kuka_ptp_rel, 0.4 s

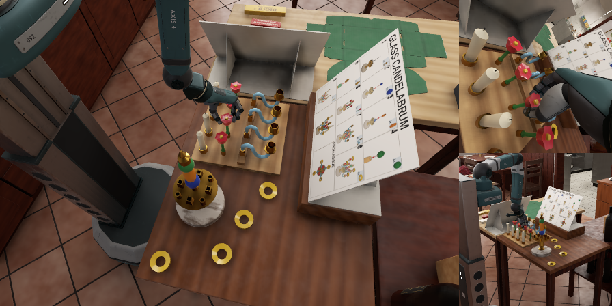R joints -18 78 112 -47 -16, 472 142 112, 9 -15 -98, 85 52 0, 26, tips 16 25 124, 21 65 125, 4 67 125. Torso joints 936. Base. Camera 626 -380 799, -15 50 -86, 98 21 -5

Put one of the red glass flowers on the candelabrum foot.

PTP_REL {A1 0.15, A2 -3.64, A3 3.24, A4 0.38, A5 -0.11}
GRIP(10.7)
SET_thumb({thumb_x 0.2, thumb_y -2.6, thumb_z 0.6})
